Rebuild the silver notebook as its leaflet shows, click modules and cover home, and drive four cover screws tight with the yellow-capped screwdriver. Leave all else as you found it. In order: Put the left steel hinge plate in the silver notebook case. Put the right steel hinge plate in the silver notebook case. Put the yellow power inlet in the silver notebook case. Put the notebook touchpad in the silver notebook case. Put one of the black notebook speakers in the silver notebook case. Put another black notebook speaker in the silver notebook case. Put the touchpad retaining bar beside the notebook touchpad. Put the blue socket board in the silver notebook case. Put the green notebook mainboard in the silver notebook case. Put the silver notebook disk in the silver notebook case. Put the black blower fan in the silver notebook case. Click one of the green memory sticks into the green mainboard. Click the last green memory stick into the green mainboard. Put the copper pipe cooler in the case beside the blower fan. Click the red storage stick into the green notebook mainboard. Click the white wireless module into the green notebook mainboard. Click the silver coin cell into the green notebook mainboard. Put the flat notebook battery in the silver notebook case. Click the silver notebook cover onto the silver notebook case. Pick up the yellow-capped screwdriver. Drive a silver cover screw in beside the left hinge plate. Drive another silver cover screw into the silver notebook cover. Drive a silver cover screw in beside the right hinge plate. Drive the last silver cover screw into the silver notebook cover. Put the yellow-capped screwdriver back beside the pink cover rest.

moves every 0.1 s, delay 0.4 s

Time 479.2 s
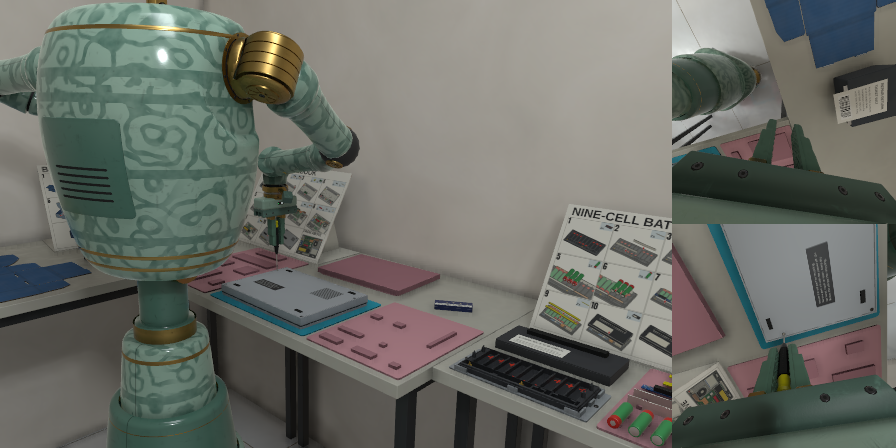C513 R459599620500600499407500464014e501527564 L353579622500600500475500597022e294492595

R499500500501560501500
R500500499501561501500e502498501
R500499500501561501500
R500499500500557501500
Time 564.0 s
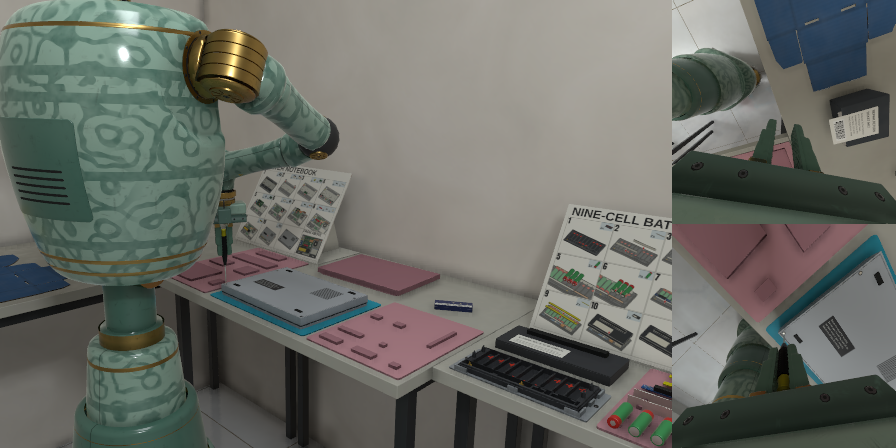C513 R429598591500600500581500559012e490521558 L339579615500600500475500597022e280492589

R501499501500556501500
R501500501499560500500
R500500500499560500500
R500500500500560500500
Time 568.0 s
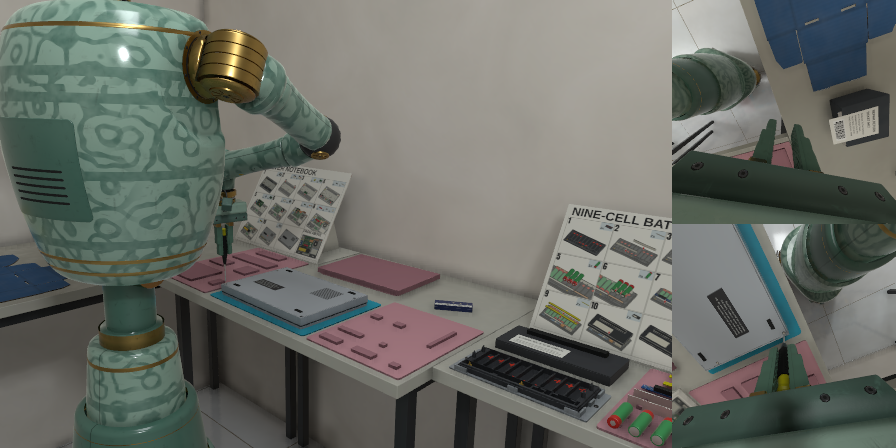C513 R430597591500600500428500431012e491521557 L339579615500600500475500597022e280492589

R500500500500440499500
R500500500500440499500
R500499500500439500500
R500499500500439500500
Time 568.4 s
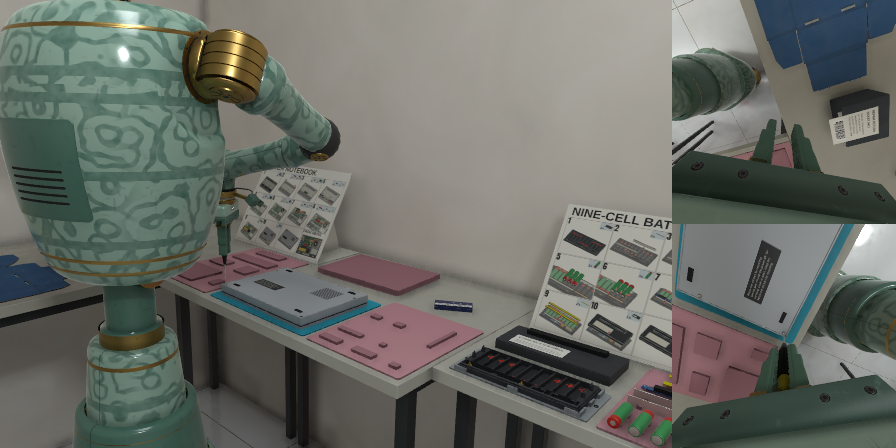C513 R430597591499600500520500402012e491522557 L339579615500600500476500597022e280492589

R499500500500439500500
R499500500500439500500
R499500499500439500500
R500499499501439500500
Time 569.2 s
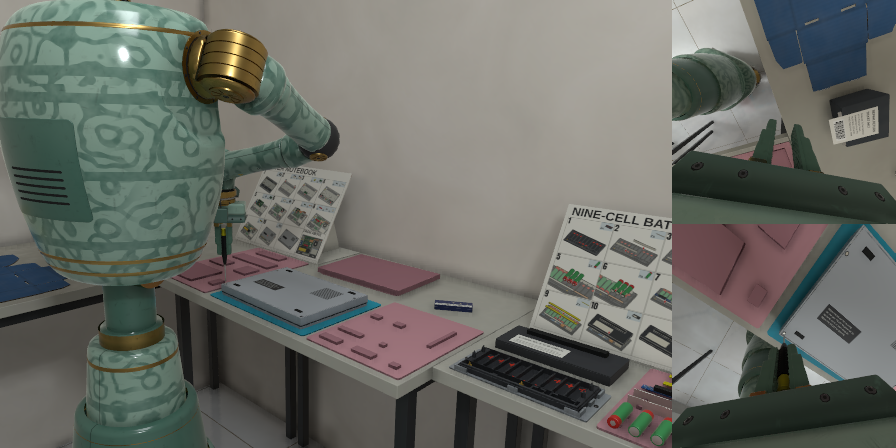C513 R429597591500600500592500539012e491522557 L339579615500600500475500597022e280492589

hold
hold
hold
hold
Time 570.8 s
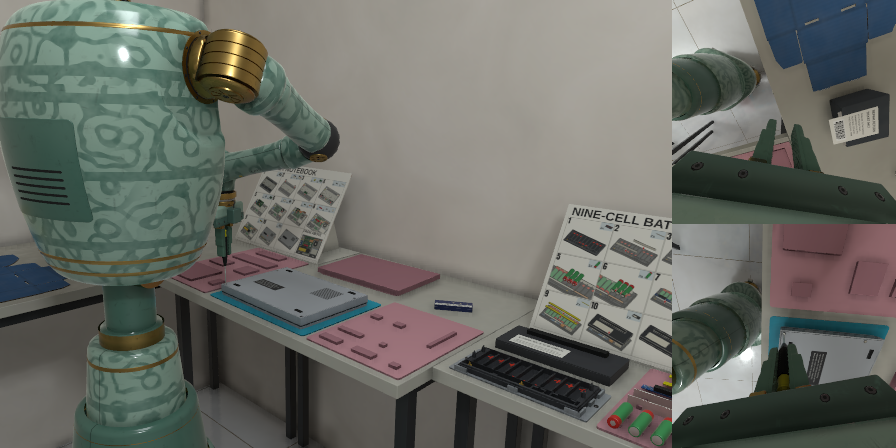C513 R429598591499600499567501574012e490522557 L340579615500600500475500597022e280492589

R500500500500561501500
R501500499501561500500
R501500499501561500500
R501499499501561501500
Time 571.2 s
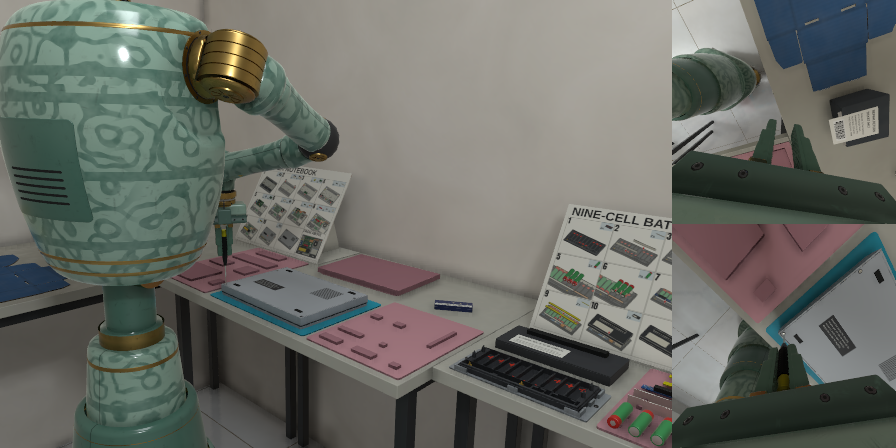C513 R429598592500600500600500507012e490522558 L339579615500600500475500597022e280492589

R500499499500560501500
R500500499500560501500
R500500499500561501500
R500499499500561501500
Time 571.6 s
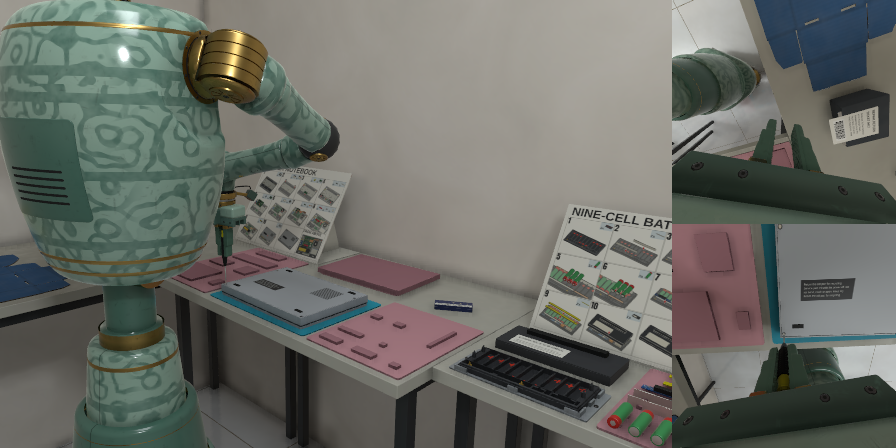C513 R430598591500600500568500426012e491522557 L339579615500600500475500597022e280492589

R499499499499561500500
R499500499499561500500
R499500499500561500500
R499500499500560500500
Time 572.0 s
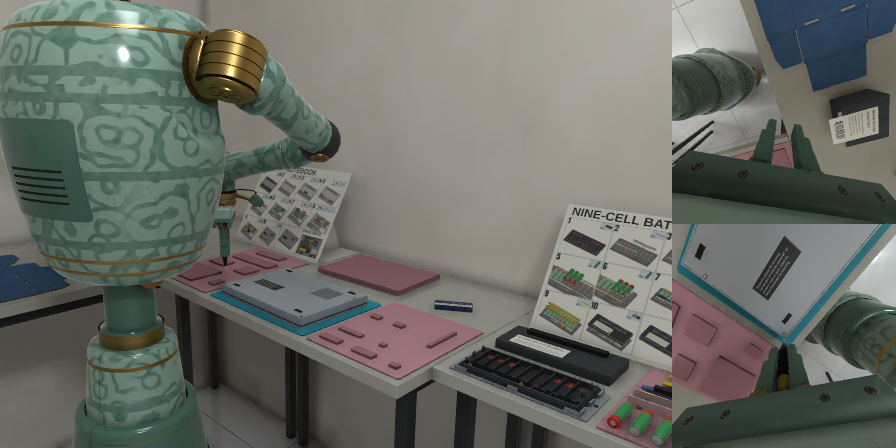C513 R430598591499600501475501403012e491523557 L339579615500600500475500597022e280492589

R499500499500560500500
R499499499500561500500
R500499500501561500500
R500499500501561500500
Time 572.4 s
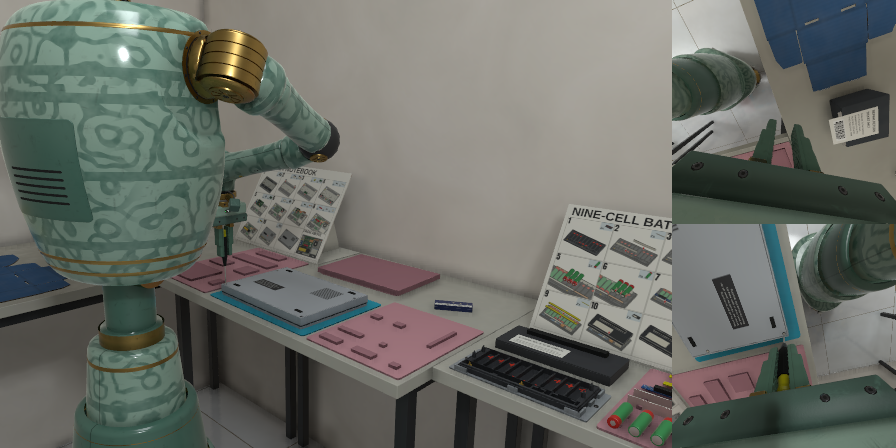C513 R429598591500600500414500449012e490523557 L339579615500600500475500597022e280492589

R500500500501561501500
R499500500501557501500
R500500500501536500500
R500499500500514500500
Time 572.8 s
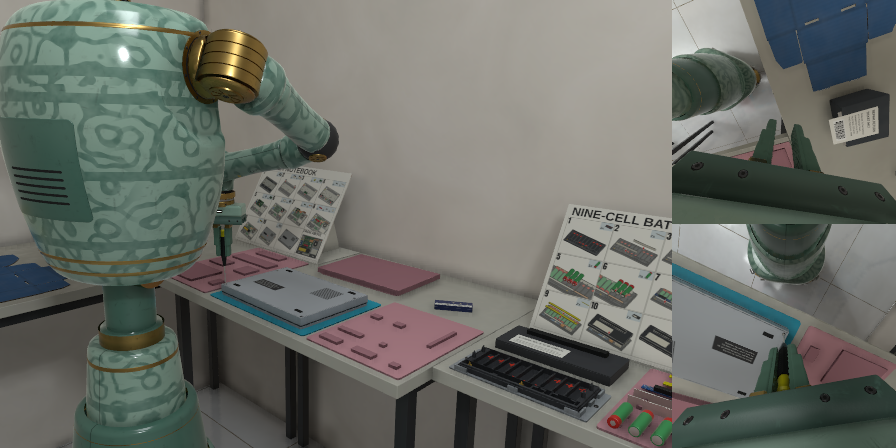C513 R429598591501600500410501544012e490523557 L339579615500600500475500597022e280492589

hold
hold
R500499499500475500500
R500498499500451500500
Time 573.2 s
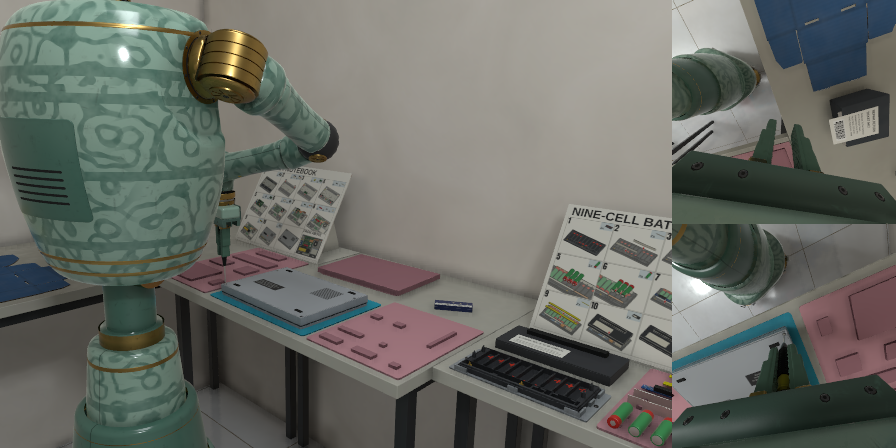C513 R429598591501600500446500584012e490523557 L339579615500600500475500597022e280492589

R501498499500441499500
R501498499500444499500
R501498499500464500500
R500499500500487500500
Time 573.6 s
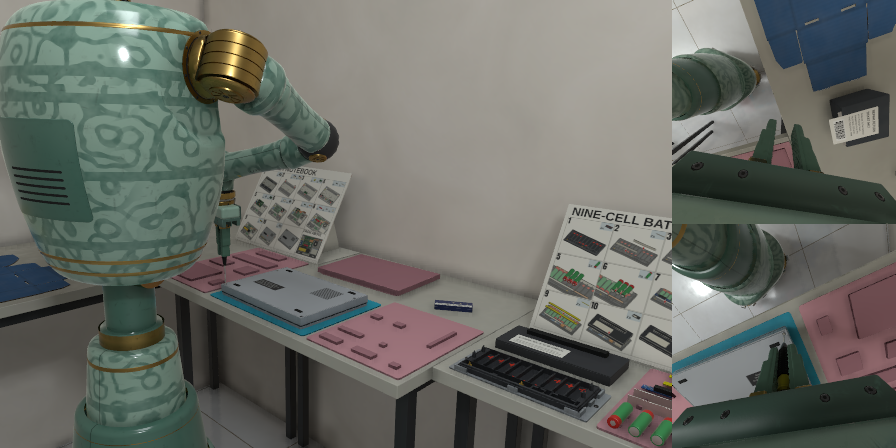C513 R429598591500600500428500570012e490523557 L339579615500600500475500597022e280492589

hold
hold
R500499500500500500500
hold
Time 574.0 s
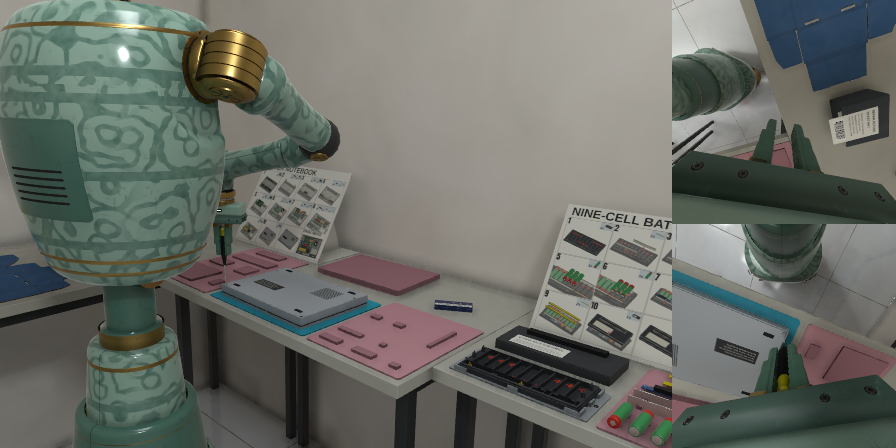C513 R429597591500600500401500513012e491522557 L339579615500600500476500597022e280492589

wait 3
R501500499500475500500
R502500500500450500500
R501500500499440500500
R501500500499440499500
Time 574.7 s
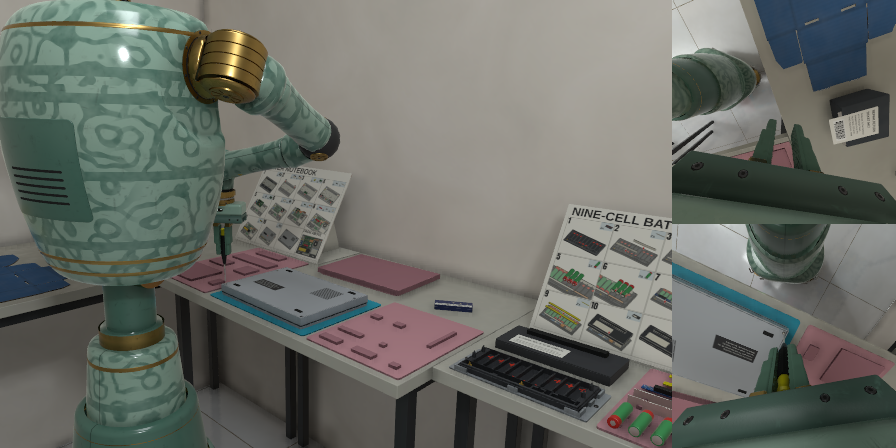C513 R429597591500600500401500513012e491522557 L339579615500600500475500597022e280492589

R500500500500439499500
R500500501500439499500
R500500500500440499500
R500500500500440500500
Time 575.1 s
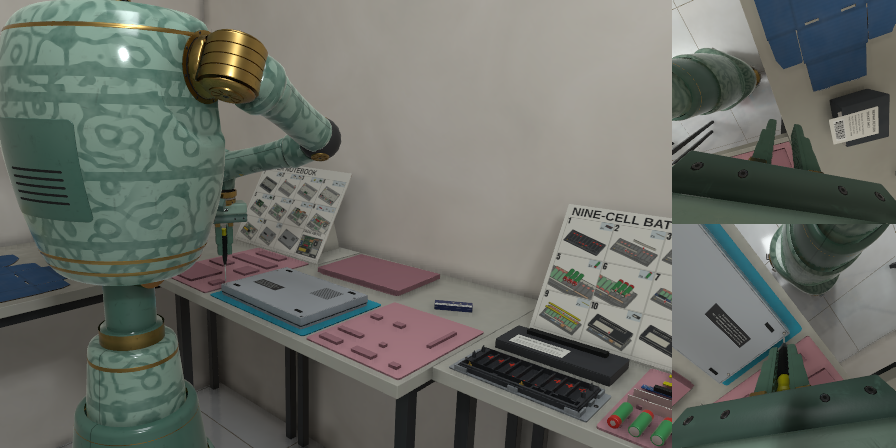C513 R430597591500600500415499448012e491522557 L340579615500600500475500597022e280492589

R500500500500439500500e501503498
R500500501500439499500
R500500500500439499500
R500500500500439500500
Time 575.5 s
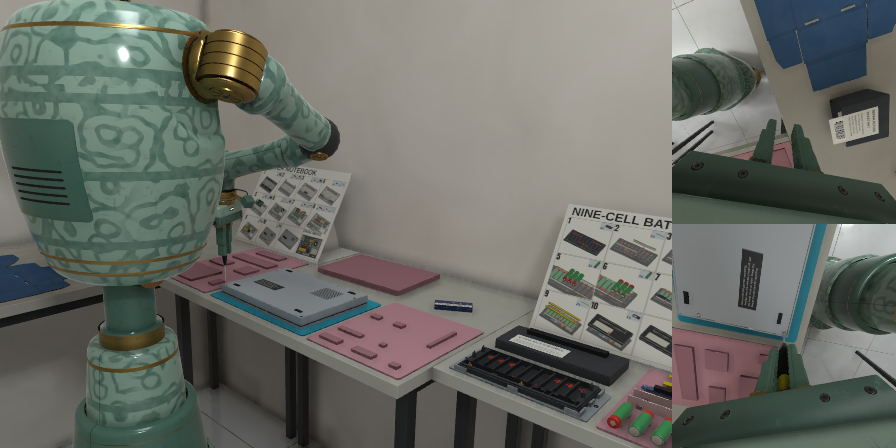C513 R430598591500600500487500401012e491522557 L339579615500600500475500597022e280492589

R500500500500439500500
R500500500500440500500
R500500500500440500500
R499500500500439500500
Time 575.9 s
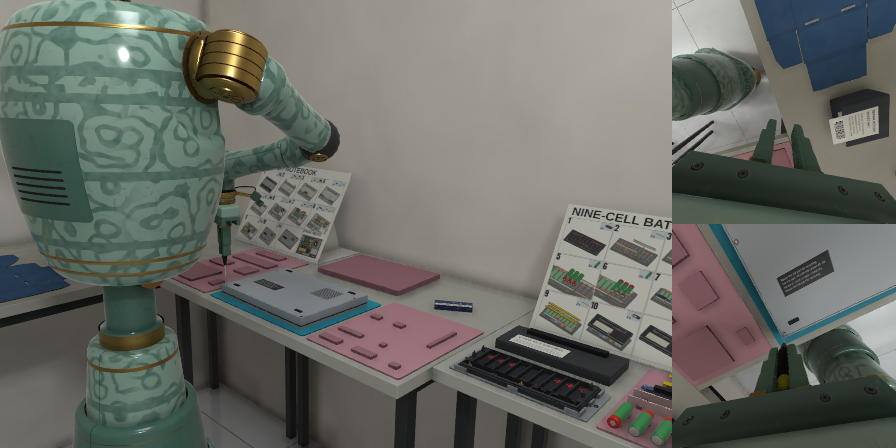C513 R430598591500600500569500428012e491522557 L339579615500600500476500597022e280492589

R499499500500439500500
R499500499500439500500
R500500499499439500500
R500501499499448499500
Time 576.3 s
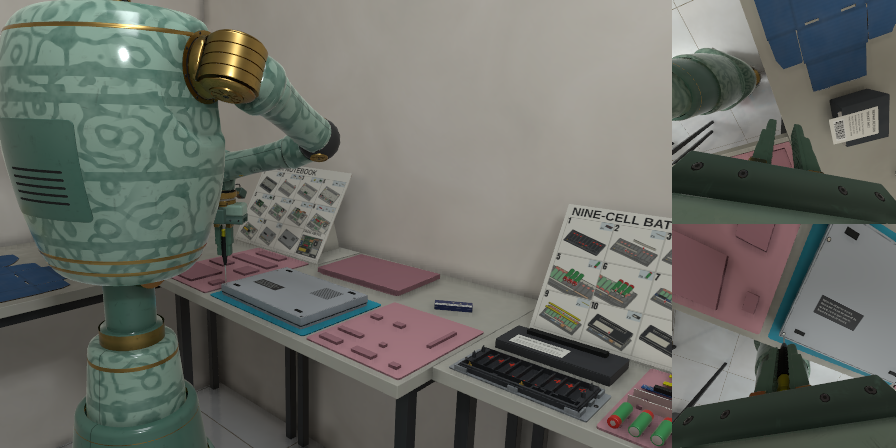C513 R430598592500600500600500508012e491522557 L339579615500600500475500597022e280492589

R500500500500489499500
R500500500500533500500
R500499500501555500500
R501500500501560500500
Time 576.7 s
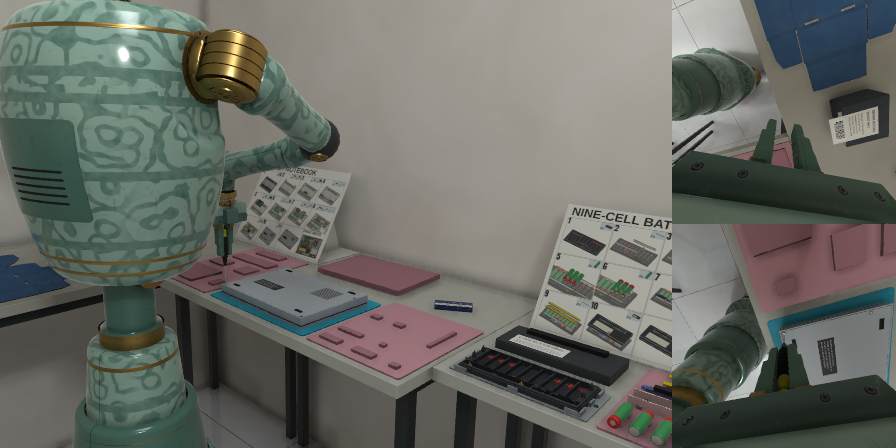C513 R429598591499600499558501582012e490522558 L339579615500600500475500597022e280492589

R501500500501561500500
R501500500501560500500
R500499499501560500500
R500499499500561501500
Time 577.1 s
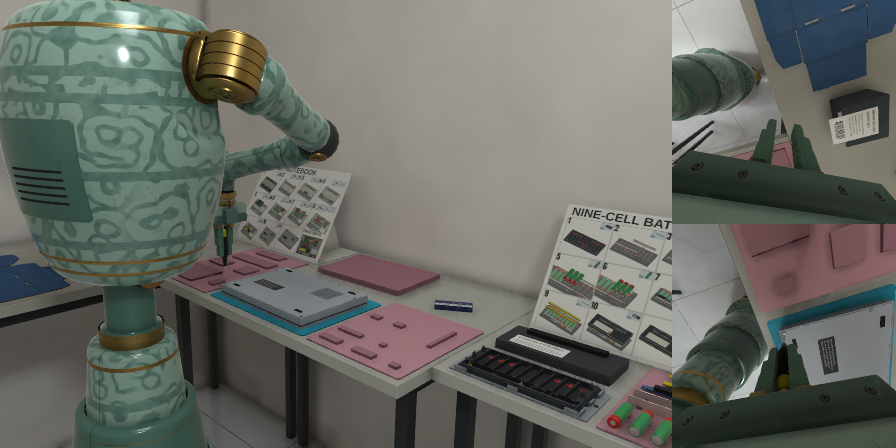C513 R429598592500600500587500548012e490522558 L340579615500600500476500597022e280492589

R501499499500560501500
R501500499500560501500
R500500499500561501500
R500500499500561501500
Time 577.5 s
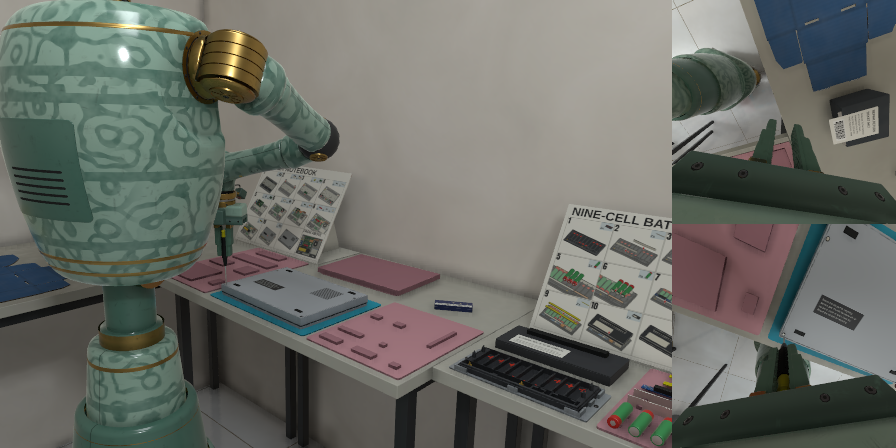C513 R430598591500600500588500453012e490522557 L339579615500600500476500597022e280492589

R500499499500561500500
R500500499500561500500e499503498
R499500499500561500500
R499500499500561500500
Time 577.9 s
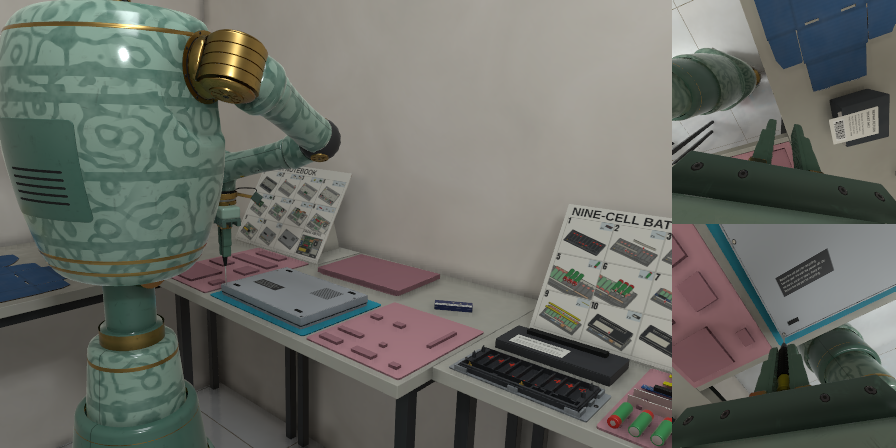C513 R430598591499600500519500402012e491523557 L339579615500600500475500597022e280492589

R499499499500560500500
R499499499500560500500
R499500500500561500500
R500500500501561500500
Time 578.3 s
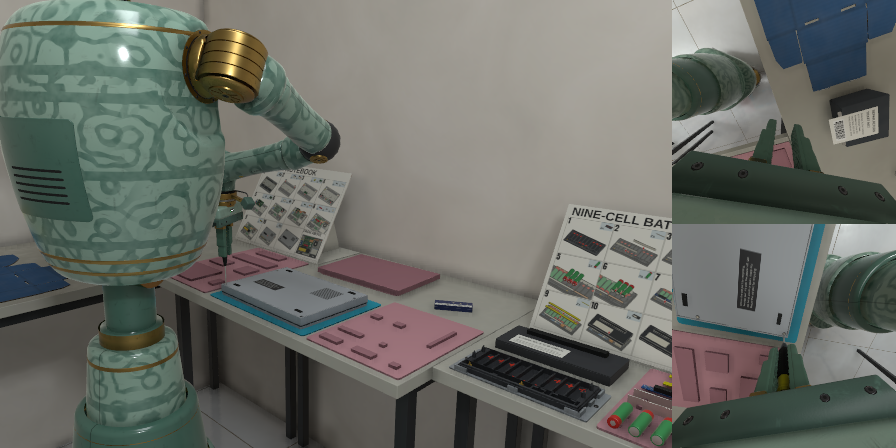C513 R430598591500600500444500417012e490523557 L339579615500600500475500597022e280492589

R500500499501561501500
R500499500501561501500
R499499500501561501500
R499499500501557501500
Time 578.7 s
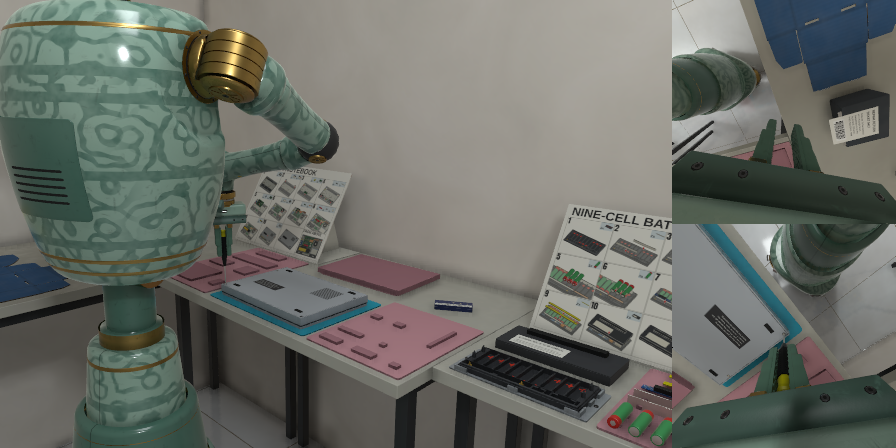C513 R429598591501600499400501491012e490523557 L339579615500600500476500597022e280492589

R500500500500536501500
R500500500500514500500
hold
hold
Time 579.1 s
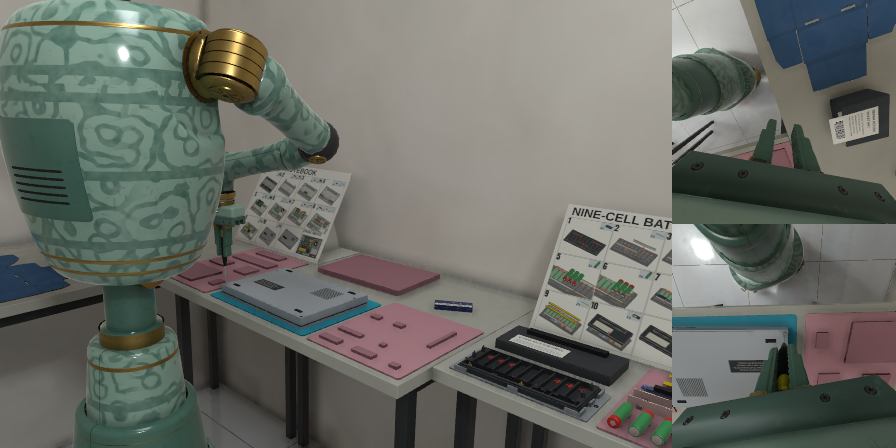C513 R429598591500600500437500577012e490524557 L339579615500600500475500597022e280492589

R501498499500475500500
R501497499500451500500
R501498500500440500500
R501498500499440499500
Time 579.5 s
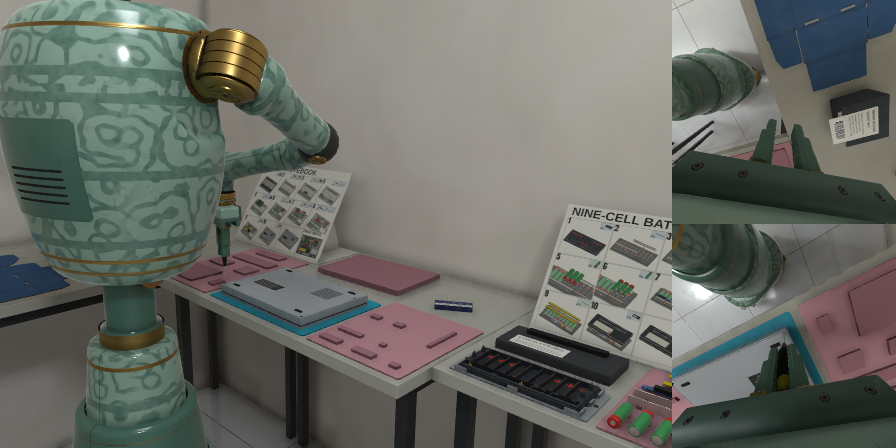C513 R429598591500600500447500585012e490524557 L339579615500600500475500597022e280492589

R501499500499440499500
R500499500499440499500
R500500499500440500500
R500499499500439500500
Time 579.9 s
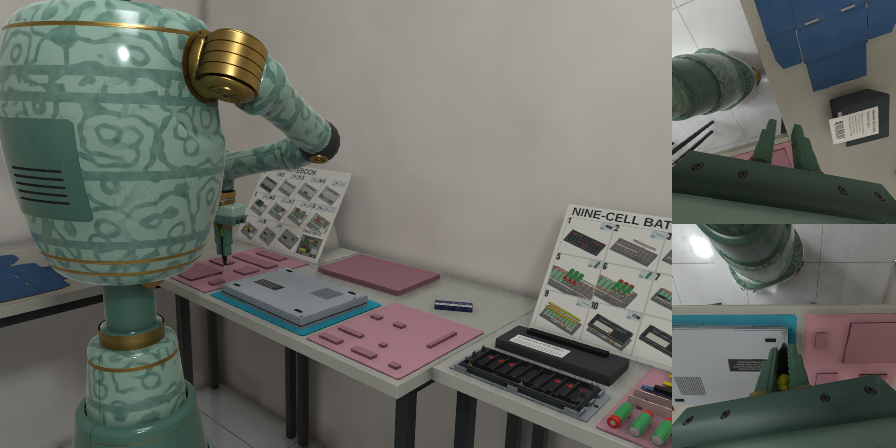C513 R429598591500600500405500532012e491523557 L340579615500600500475500597022e280492589

R501500500500439499500
R501500501500440499500
R500500500500440499500
R500499500500440499500
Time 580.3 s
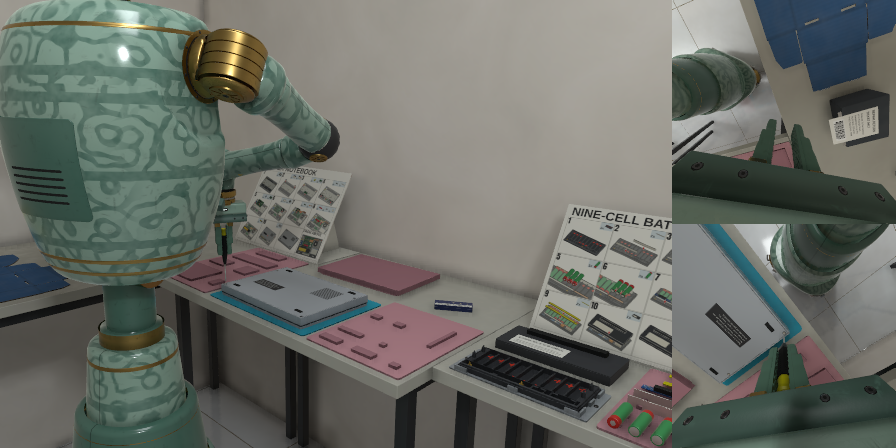C513 R430597591500600500421500438012e491523557 L339579615500600500475500597022e280492589

R500499500500439500500
R500500500500439500500
R500500500500440500500
R500500500500440499500e500503499
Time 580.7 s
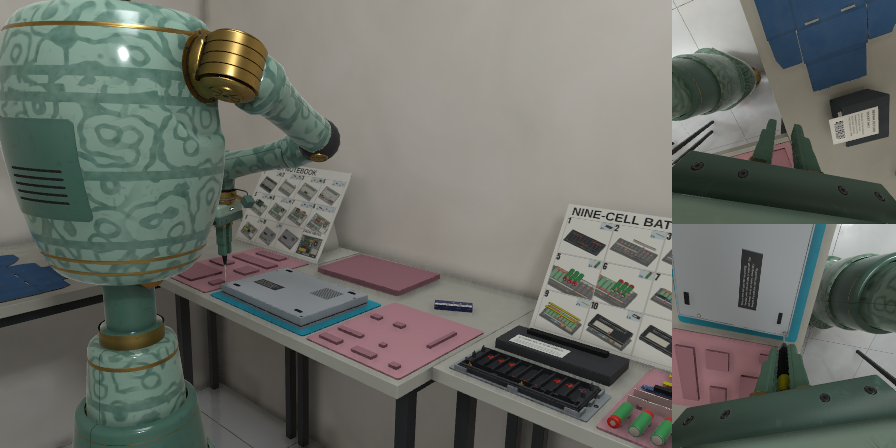C513 R430597591500600500487500401012e491522557 L339579615500600500475500597022e280492589

R500499501500439500500
R500499500500439500500
R500499500500439500500
R499500500500439500500
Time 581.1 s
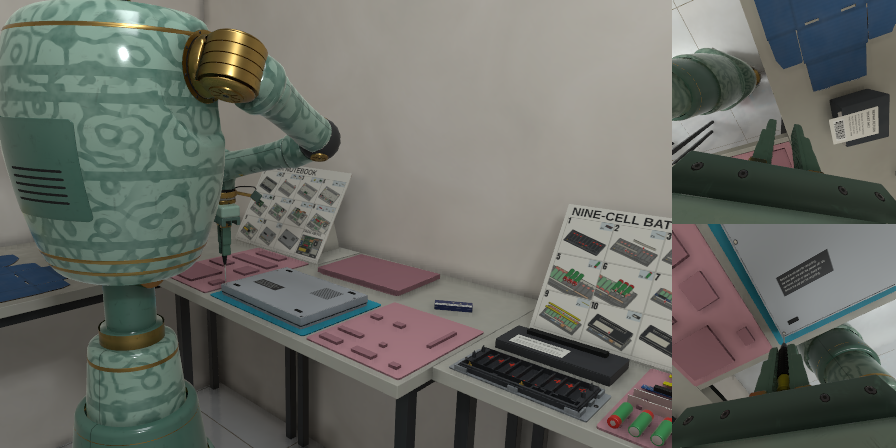C513 R430597591500600500568500427012e491523557 L339579615500600500475500597022e280492589

R499500500500439500500
R499500500500443499500
R500499499500464499500
R500499499
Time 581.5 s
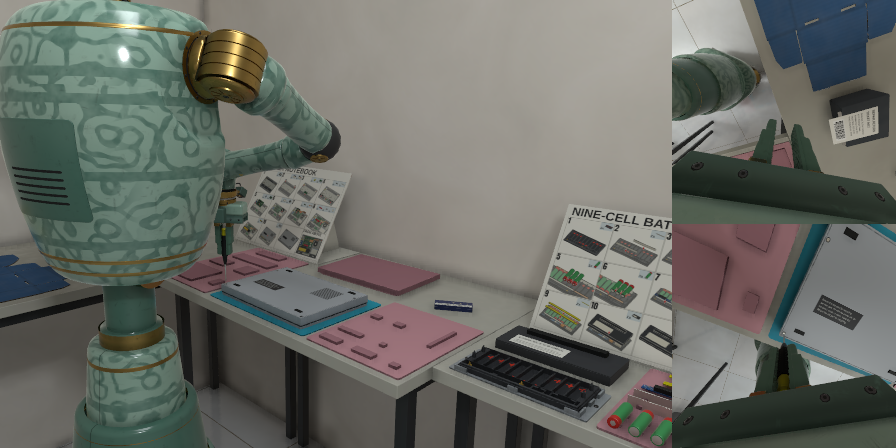C513 R430597592499600500598501518012e491523557 L339579615500600500475500597022e280492589

hold
R500500500500500500500
hold
hold
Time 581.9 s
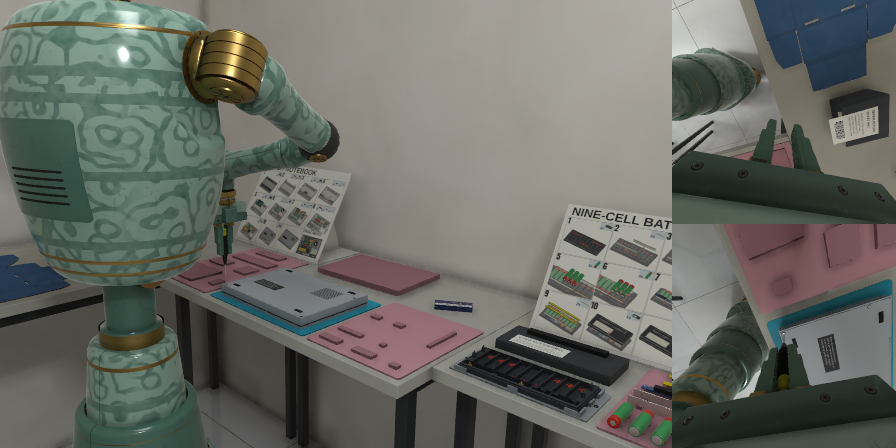C513 R429597592500600500575500566012e490523557 L339579615500600500475500597022e280492589

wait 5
R500501499499487500500
R500502499499474500500
R499502499500469500500
R499501500501476500500
R500500500501507500500
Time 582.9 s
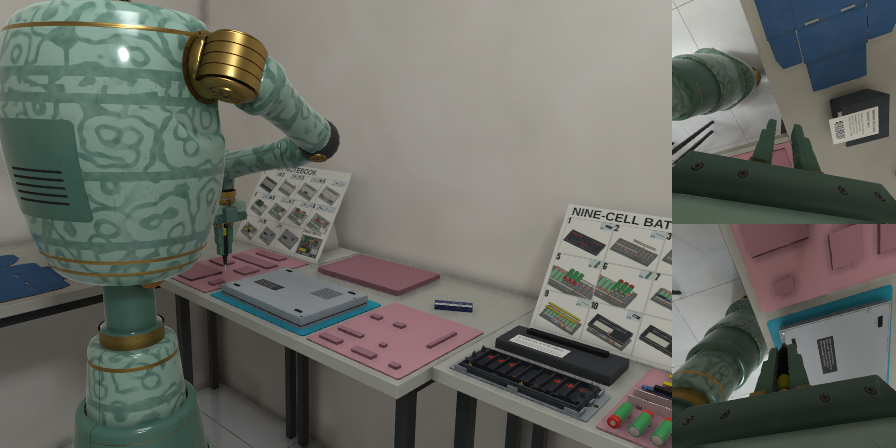C513 R429597592500600500573500568012e490523557 L339579615500600500475500597022e280492589

R501500500500541500500
R501500500500557500500
R501499500501560500500
R501499499501560501500
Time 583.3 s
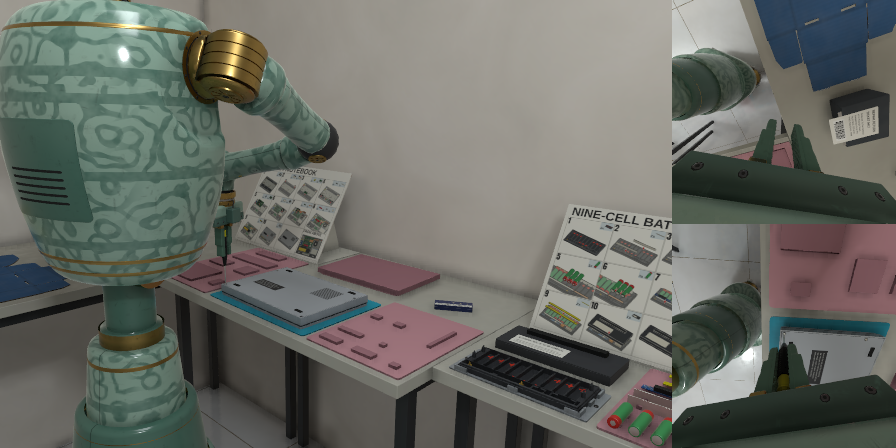C513 R429598591500600500551500586012e490523557 L339579615500600500475500597022e280492589

R501500499500560501500
R501500499500560501500
R500499500500561500500
R500499500500561500500
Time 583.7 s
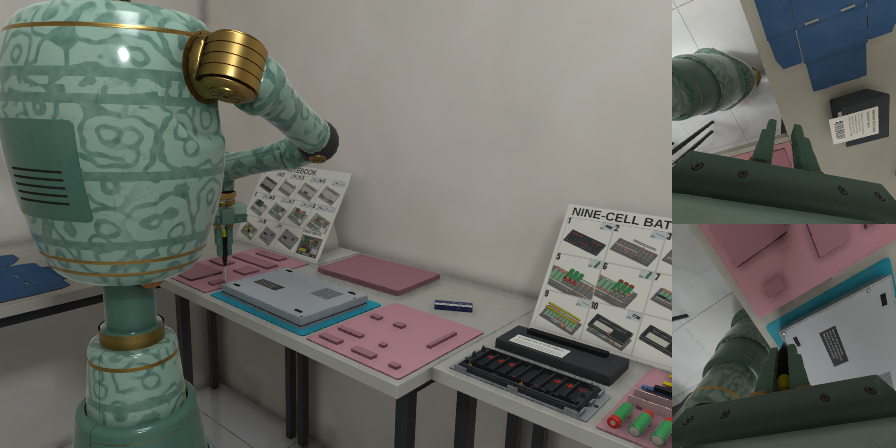C513 R429598592500600500596500528012e491523557 L339579615500600500475500597022e280492589

R500500500500561500500
R501500499500561500500
R500500499500561500500
R500499499500561500500
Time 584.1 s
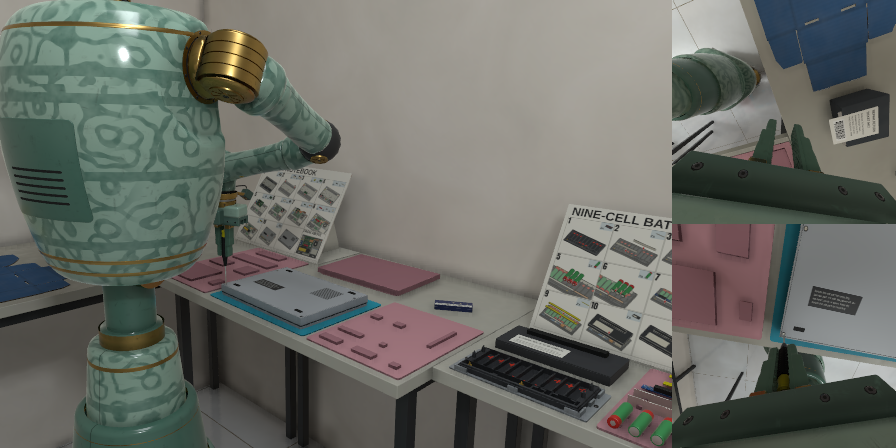C513 R430598591500600500576500435012e491523557 L339579615500600500475500597022e280492589

R499499499500561500500
R499500499500561500500
R499500499501561500500
R500500499501561501500
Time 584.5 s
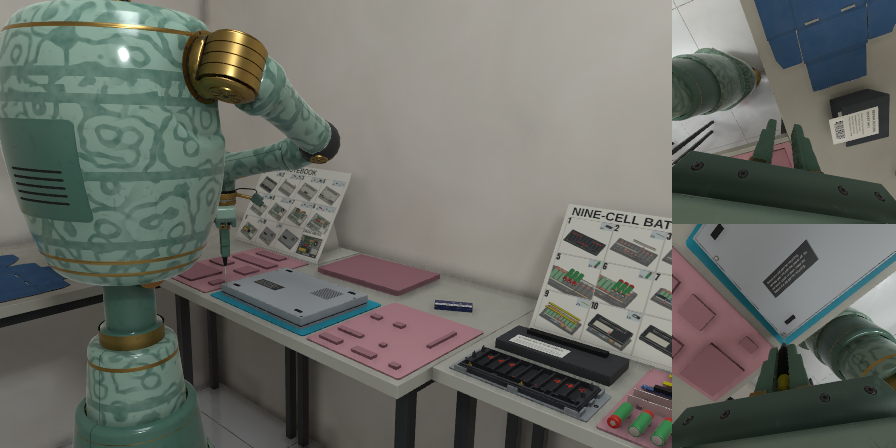C513 R430598591500600500508500400012e491523557 L340579615500600500475500597022e280492589

R500499499501560501500
R500500499500561501500
R499500499500561501500e499504498
R499500500500561501500
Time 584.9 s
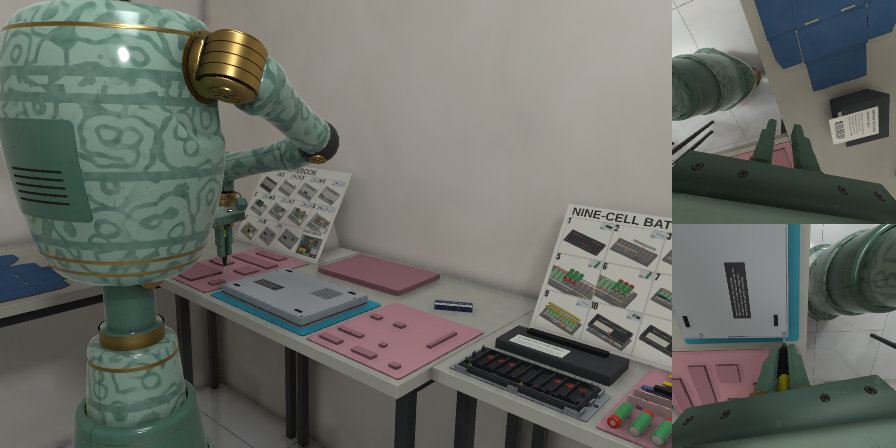C513 R429598591501600500428501431012e490523557 L339579615500600500475500597022e280492589

R500499500501561501500
R500499500500561501500
R500500500500557500500
R500500500500536500500
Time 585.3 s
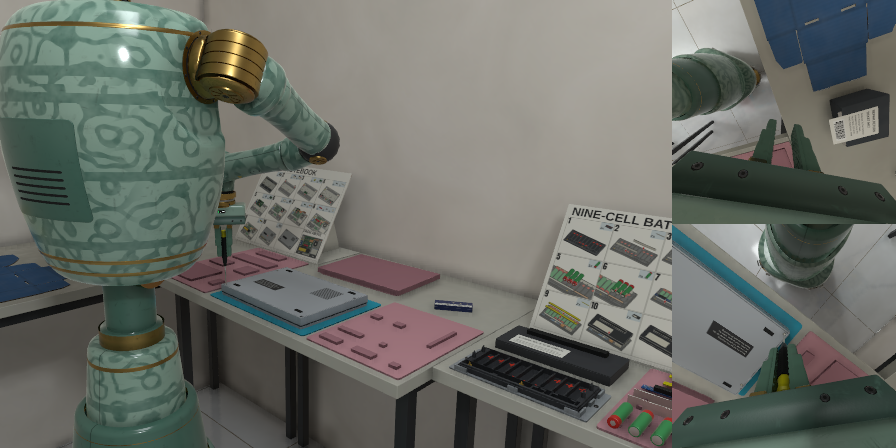C513 R429598591500600500401500513012e490525556 L339579615500600500475500597022e280492589

hold
R500500500500502500500
hold
hold
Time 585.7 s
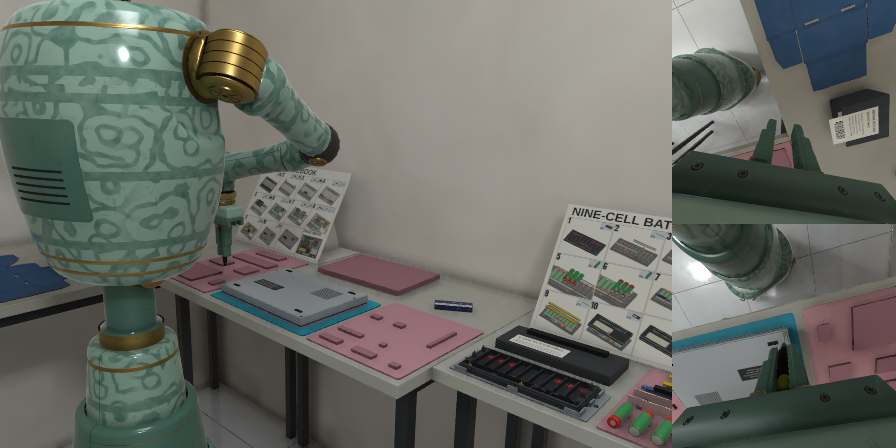C513 R429598591500600500442500582012e490525556 L340579615500600500475500597022e280492589

hold
R500498499500476500500
R500497499500451500500
R500497499500440500500
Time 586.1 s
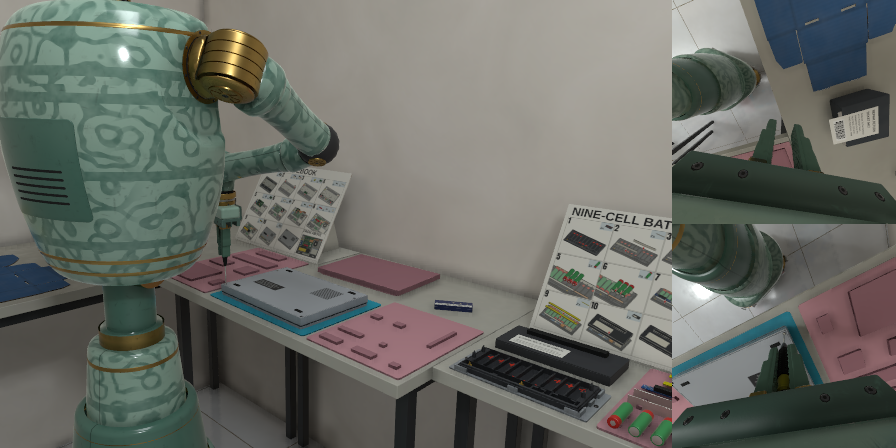C513 R429598591500600500447500585012e490525556 L340579615500600500476500597022e280492589

R500498499499440499500
R501499500500439499500
R501499500500440499500
R501499500500440499500
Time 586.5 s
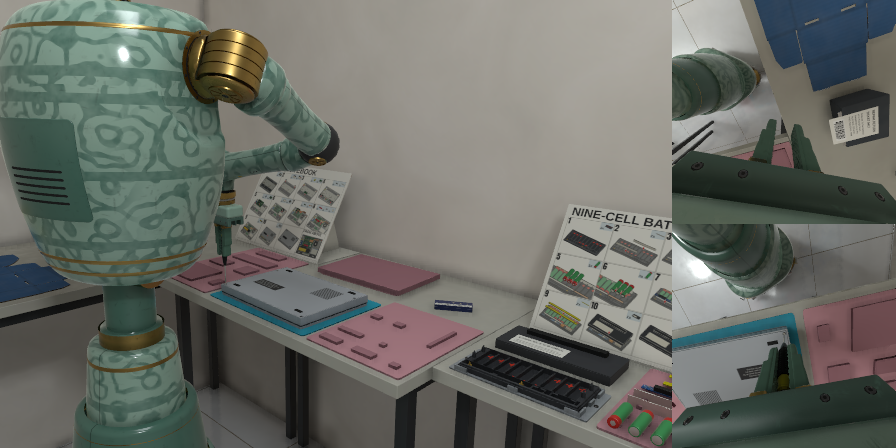C513 R429598591500600500410500543012e491524556 L339579615500600500476500597022e280492589

R500500500500439499500
R500500500500439500500
R501500500500439500500
R501499500500439500500
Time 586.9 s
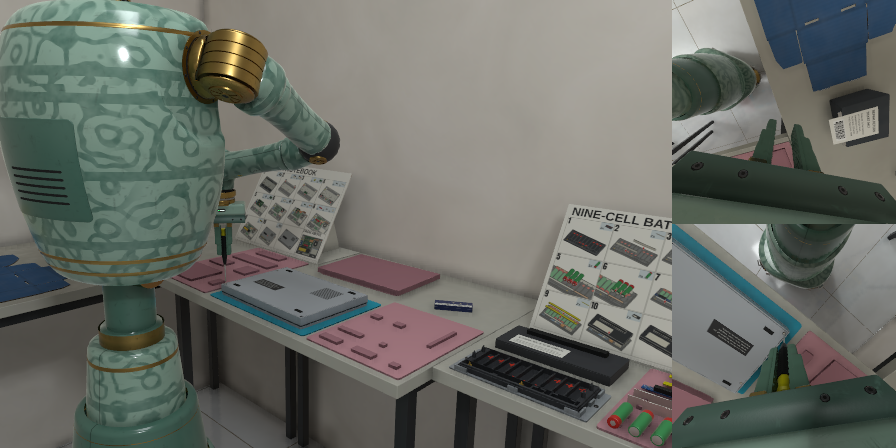C513 R430597591501600500409501458012e491524557 L339579615500600500475500597022e280492589

R501499500500444499500
R500499500500464499500
R500500500500486500500
R500500500
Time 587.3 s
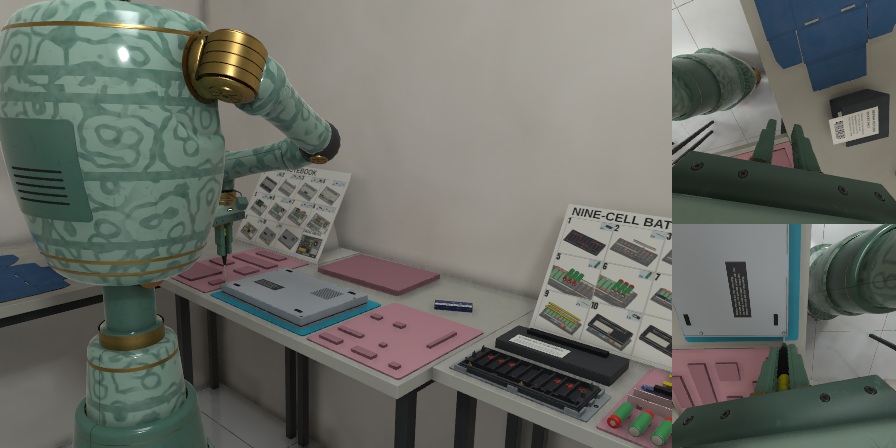C513 R430597591500600501477500403012e491523556 L339579615500600500475500597022e280492589

hold
R500499500500500500500
hold
hold
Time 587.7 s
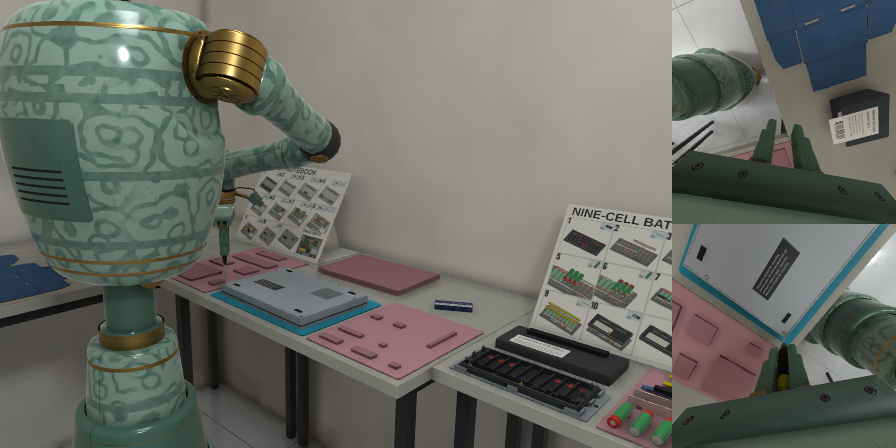C513 R430597591500600501508501400012e491523556 L339579615500600500475500597022e280492589

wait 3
R500499500
hold
hold
R500499499
hold
hold
R502500499
R505500499
R504504499
R502507500499500500500
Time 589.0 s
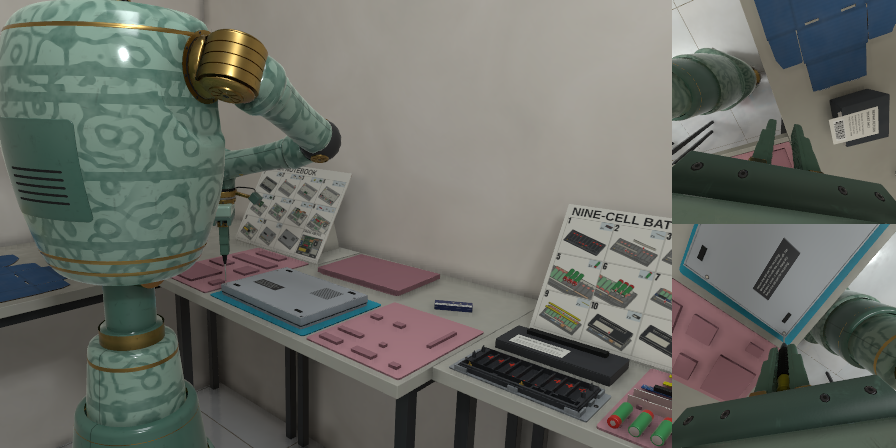C513 R430597591500600501508501400012e491523557 L339579615500600500475500597022e280492589

R500506500
hold
hold
hold
